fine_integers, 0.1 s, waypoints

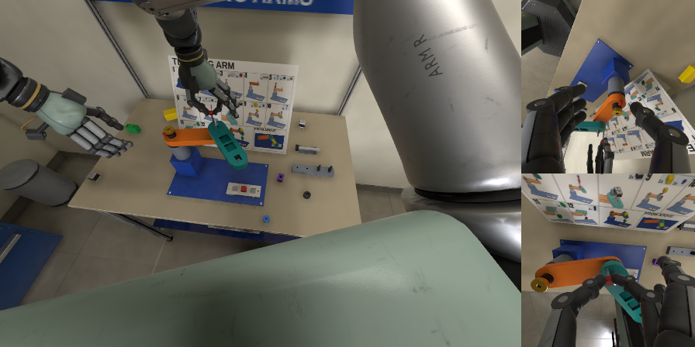R 586 37 1102, 0 -5 -100, -18 -98 4, 6, tips 0 -12 145, 23 78 145, 0 12 146, -23 78 145. L 529 284 1109, 9 -40 -91, 98 22 0, 65, tips 0 42 145, 23 -40 147, 0 -40 147, -23 -40 147. Base. Camera 121 -12 1482, 49 -11 -86, -22 -98 0
58599,3722,110190,30828,-2845,99,619,0,-1194,14465,2303,7770,14491,0,1195,14635,-2303,7788,14478,52891,28404,110912,17449,21717,-3720,6495,0,4222,14462,2303,-4049,14694,0,-4043,14686,-2303,-4044,14667,0,0,0

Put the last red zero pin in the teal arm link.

58615,3723,109255,30794,-2842,-13,0,0,-488,14224,2303,7816,14470,0,-84,14098,-2303,7767,14486,52877,28442,110909,17315,21827,-3721,6538,0,4343,14461,2303,-4151,14693,0,-4138,14685,-2303,-4139,14666,8,10,4
